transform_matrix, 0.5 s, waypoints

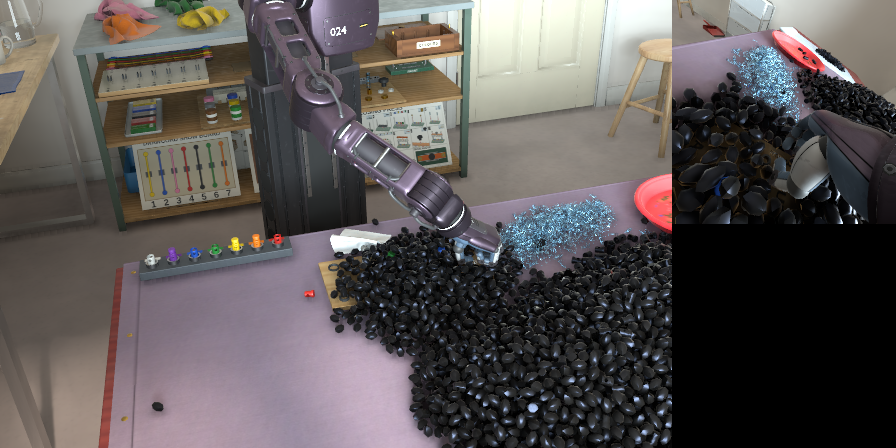R 569 -32 13, -14 7 -99, 45 90 0, 6, tips 15 26 90, 15 53 91, 5 37 63, -8 34 56, -18 33 50. Base. Camera 1402 -781 733, -76 42 -49, 52 85 -7
matrix: -0.884 0.446 -0.142 0.569 0.440 0.895 0.068 -0.032 0.157 -0.002 -0.988 0.013; gripper: 0.006; thumb: 0.015 0.026 0.090; index: 0.015 0.053 0.091; middle: 0.005 0.037 0.063; ring: -0.008 0.034 0.056; little: -0.018 0.033 0.050
base: 0.000 0.000 0.000

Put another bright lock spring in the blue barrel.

matrix: -0.884 0.445 -0.140 0.569 0.440 0.895 0.067 -0.032 0.156 -0.002 -0.988 0.005; little: -0.018 0.033 0.051
base: 0.001 0.000 0.001
